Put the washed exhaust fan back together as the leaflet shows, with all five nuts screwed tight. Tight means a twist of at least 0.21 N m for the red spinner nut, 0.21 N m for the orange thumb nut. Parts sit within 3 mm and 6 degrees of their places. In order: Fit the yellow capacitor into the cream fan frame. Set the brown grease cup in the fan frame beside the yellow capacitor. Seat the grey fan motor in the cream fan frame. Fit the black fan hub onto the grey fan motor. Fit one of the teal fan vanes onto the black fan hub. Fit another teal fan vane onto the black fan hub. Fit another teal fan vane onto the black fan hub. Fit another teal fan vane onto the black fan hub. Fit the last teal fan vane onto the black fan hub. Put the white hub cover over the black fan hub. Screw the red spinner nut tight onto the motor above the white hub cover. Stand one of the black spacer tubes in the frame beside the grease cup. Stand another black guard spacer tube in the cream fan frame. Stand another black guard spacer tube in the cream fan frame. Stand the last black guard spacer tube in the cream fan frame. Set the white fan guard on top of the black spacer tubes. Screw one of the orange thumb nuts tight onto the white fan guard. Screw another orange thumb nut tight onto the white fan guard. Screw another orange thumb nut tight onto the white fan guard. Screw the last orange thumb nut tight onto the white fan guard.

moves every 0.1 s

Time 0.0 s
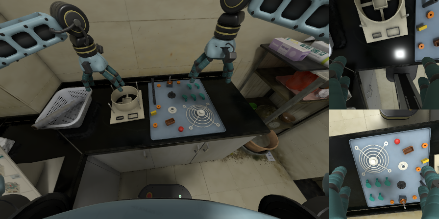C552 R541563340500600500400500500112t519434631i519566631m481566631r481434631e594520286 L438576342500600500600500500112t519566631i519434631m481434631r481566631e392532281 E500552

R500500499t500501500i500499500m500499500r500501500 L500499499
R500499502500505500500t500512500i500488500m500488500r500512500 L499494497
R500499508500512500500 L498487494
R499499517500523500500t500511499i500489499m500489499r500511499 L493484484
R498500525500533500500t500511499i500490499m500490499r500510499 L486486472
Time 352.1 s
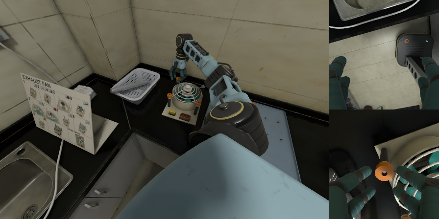C551 R519613405490599488576500435037t519473631i519527631m481523631r481476630e555568342 L401567189500600500566500575112t519566631i519434631m481434631r481566631e430548127 E452551

R502497497500484500500m500504501r500496501
R504496497500469500500
R506495497500453500500
R508496497500442500500m500501500
R509497498500437500500
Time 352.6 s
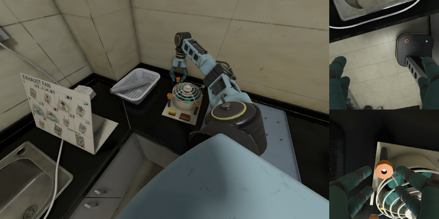C551 R522611404499599485599500490037t519473631i519527631m481526631r481474631e553567343 L401567189500600500566500575112t519566631i519434631m481434631r481566631e430548127 E452551

R509498500500436500500
R509499501500435500500
R508499503500435500500
R508499504500435500500
R506499506500435500500
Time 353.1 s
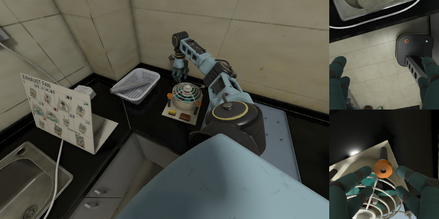C551 R525611406512599491563500577037t519473631i519527631m481527631r481474631e553566344 L401567189500600500566500575112t519566631i519434631m481434631r481566631e430548127 E452551

R505499507500435500500
R503500507500435500500
R502499507500435500500
R499499507500435500500
R498499507500435500500e513493497
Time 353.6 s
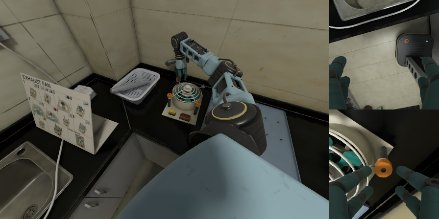C551 R526611410515599505470500595037t519473631i519527631m481527631r481474631e557565343 L401567189500600500566500575112t519566631i519434631m481434631r481566631e430548127 E452551

R496500507500435500500e512493497
R495499506500435500500e512492497
R494499505500435500500
R493499503500435500500
R493499501500435500500
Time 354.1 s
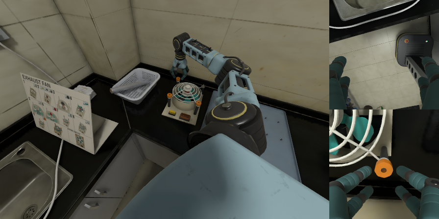C551 R523611413504599514404500527037t519473631i519527631m481527631r481474631e562562341 L401567189500600500566500575112t519566631i519434631m481434631r481566631e430548128 E452551

R492499500500435500500
R492499499500435500500
R492499497500435500500
R493499495500436500500
R494499494500436500500
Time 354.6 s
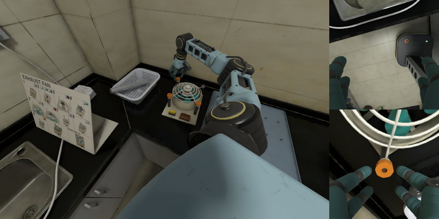C551 R519611412491599511424500435037t519473631i519527631m481527631r481474631e564561340 L401567189500600500566500575112t519566631i519434631m481434631r481566631e430548128 E452551

R495500492500435500500
R496501491500435500500
R498503492500441500500
R499503493500451500500
R500503495500466500500
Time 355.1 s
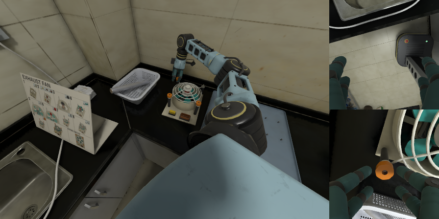C551 R518612409485599499501500400037t519473631i519527631m481527631r481474631e562562341 L401567189500600500566500575112t519566631i519434631m481434631r481566631e430548127 E452551

hold
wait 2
R501499499500500500500
hold
hold
R500499499t500512500i500488500m500488500r500512500
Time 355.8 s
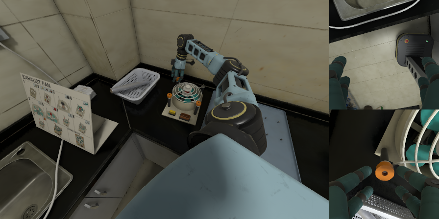C551 R518612408486599498511500401036t519474631i519526631m481526631r481474631e561563342 L401567189500600500566500575112t519566631i519434631m481434631r481566631e430548127 E452551

Rt500504499i500494499m500494499r500506499
Rt500512496i500481494m500481494r500518494
Rt500505500i500499500m500495500r500505500
Rt500498501i500501500
Rt500501500i500495499m500500501r500500501
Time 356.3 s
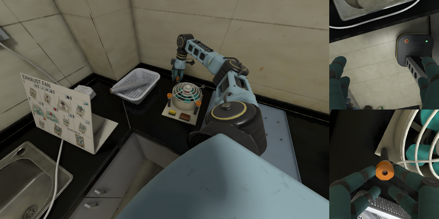C551 R518612408486599498511500401024t519481631i519521631m481514630r481486630e561563342 L401567189500600500566500575112t519566631i519434631m481434631r481566631e430548128 E452551

Rt500511495i500478492m500485493r500515493
Rt500521490i500467483m500472483r500528483
R500499500500506500500t500523489i500464480m500472482r500528482
R500499500500516500500t500523489i500463479m500476485r500523485
R500499502501531500500
